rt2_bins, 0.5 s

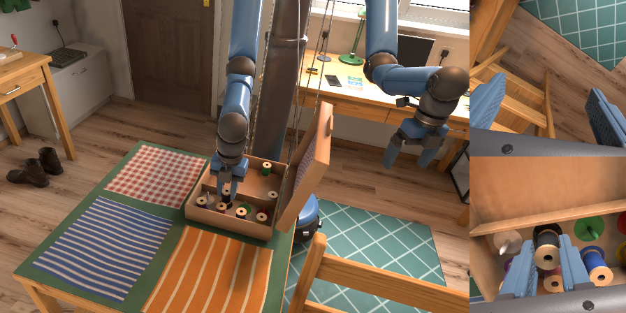R 553 -315 839, 0 0 -100, 39 92 0, 28. L 622 141 995, 0 0 -100, 0 100 0, 94. Base. Camera 1171 -422 1465, -77 15 -62, 13 99 8

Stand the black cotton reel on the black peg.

0 128 128 119 128 128 128 206 128 128 128 128 128 128 0 128 128 128
